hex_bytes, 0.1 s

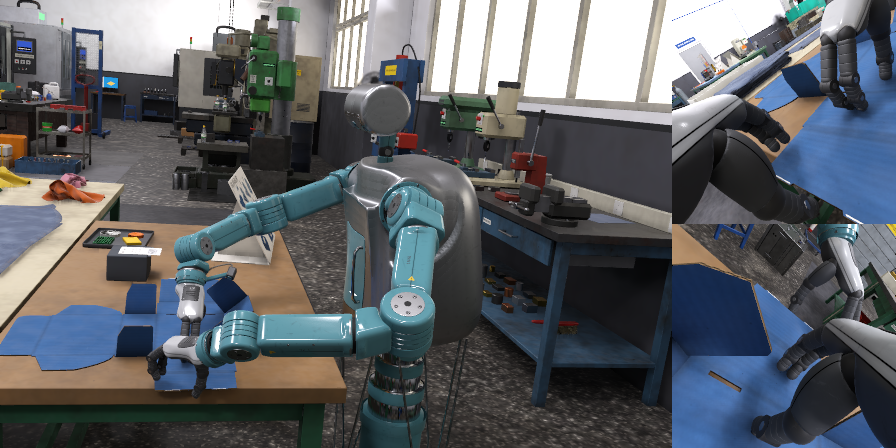R -255 560 1277, 0 100 -3, 9 -3 -100, 55, tips 15 11 124, 21 81 125, 4 82 125. L -248 559 1129, -19 92 34, 91 29 -30, 66, tips 15 -6 124, 21 -87 126, 4 -87 126. Base. Camera 577, 2 20 98, 100 -9 0

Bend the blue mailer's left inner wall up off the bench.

8008008008008008006EE8008008008008008008008008008217EB8098008008004FB800800800800800800800800800800800800
